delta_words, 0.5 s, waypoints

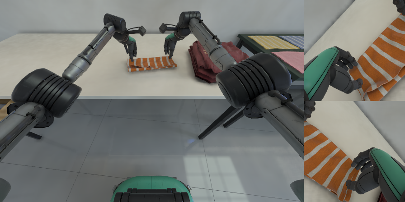R 101 307 596, 0 100 3, -29 -3 96, 36, tips 15 21 125, 21 72 125, 4 72 125, -13 73 121, -28 75 109. L -111 316 580, 0 100 3, -14 3 -99, 35, tips 15 -22 124, 21 -72 125, 4 -72 125, -12 -73 121, -27 -75 109. Base. Head 0 35. Camera 1151, 0 79 61, 100 0 0

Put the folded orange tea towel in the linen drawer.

R down 9 away 1 tipaway 0t500500500i500500500m500500500r501500500l500500500 L down 7 away 1 tipaway 0t500500500i500500500m500500500r500500500 B500500500
